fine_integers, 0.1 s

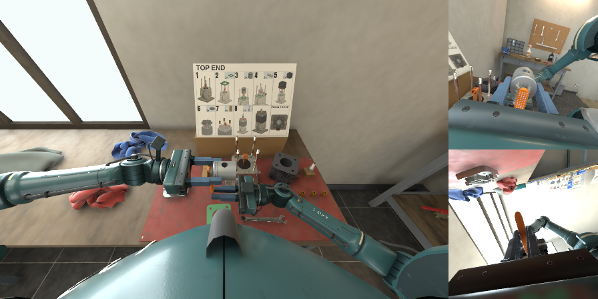R 339 28 158, 1 100 5, -100 1 0, 13. L 338 17 277, 0 -100 0, -100 0 0, 49. Base. Head 0 46. Camera 110 0 591, 70 0 -72, 0 -100 0
33873,2763,15825,-11690,11776,12256,1293,33844,1708,27655,12116,-12123,12112,4887,0,0,0,-14,8010

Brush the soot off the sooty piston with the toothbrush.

33075,2664,16114,-11654,11690,12287,0,33866,1788,27708,12116,-12129,12125,3800,5,3,0,-16,8008
